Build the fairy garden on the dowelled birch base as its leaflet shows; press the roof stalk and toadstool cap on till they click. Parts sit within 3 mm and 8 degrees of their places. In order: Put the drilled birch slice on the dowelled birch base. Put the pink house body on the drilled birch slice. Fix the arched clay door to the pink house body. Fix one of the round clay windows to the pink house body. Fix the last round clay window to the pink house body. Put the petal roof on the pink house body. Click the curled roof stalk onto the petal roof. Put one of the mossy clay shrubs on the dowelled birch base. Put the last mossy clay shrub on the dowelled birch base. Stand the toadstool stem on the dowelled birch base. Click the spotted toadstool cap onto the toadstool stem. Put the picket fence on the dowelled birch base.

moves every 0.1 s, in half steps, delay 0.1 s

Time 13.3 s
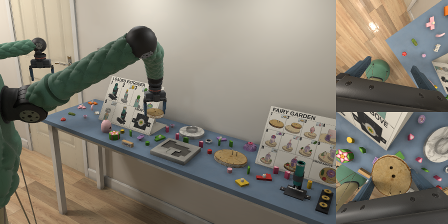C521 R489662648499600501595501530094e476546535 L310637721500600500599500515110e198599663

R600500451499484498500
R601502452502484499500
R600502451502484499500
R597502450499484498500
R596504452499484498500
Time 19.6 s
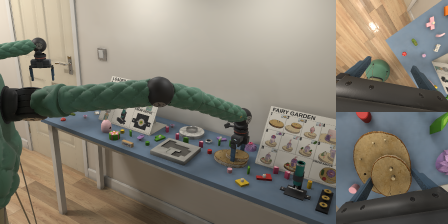C521 R593697596499600501561500580104e492592535 L310637721500600500599500515110e198599663

R497484497
R496468498
R484452503502496499500
R468444512501490502493e491472492
R440446523501482502500
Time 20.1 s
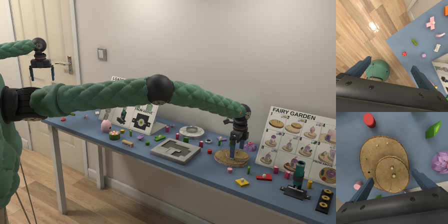C521 R591690597500600501559499581104e491589532 L310637721500600500599500515110e198599663

R415456536500476500500
R403466541500472500493
R400472544500472500500
R400478544501472502493
R397480546501470502500
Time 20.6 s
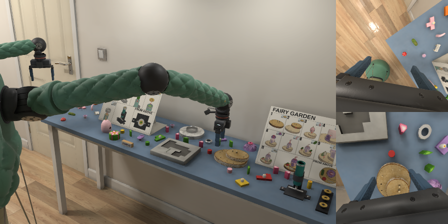C521 R568680607500600501539499592083e486577523 L310637721500600500599500515110e198599663

R399482545501472502493e493480498
R398484544500472500500
R396486545500472500496
R398488544501472502500
R400488544501472502500
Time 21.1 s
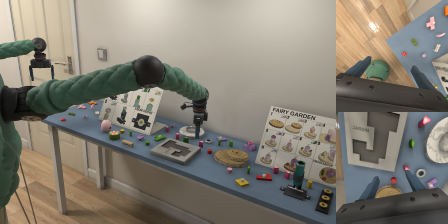C521 R538677620500600501511499599072e482568518 L310637721500600500599500515110e198599663

R400488544501472502500
R398490544501472502500
R400490544500472500500
R400492544500472500500
R399492545501472502500
